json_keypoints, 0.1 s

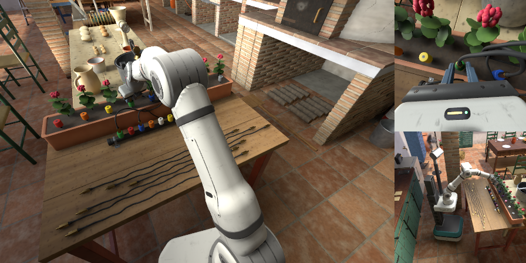R 767 274 955, 50 32 -80, 53 -85 0, 27. Base. Camera 3 131 1446, 68 -16 -71, -23 -97 0
{"arm": {"points": [707.1, 236.2, 1051.0, 754.8, 294.5, 954.6, 780.1, 254.5, 954.6]}, "base": [0.0, 0.0, 0.000]}

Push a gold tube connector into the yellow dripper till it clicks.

{"arm": {"points": [691.4, 227.2, 1071.7, 739.5, 285.1, 975.3, 764.5, 244.9, 975.2]}, "base": [-0.1, 0.0, -0.001]}
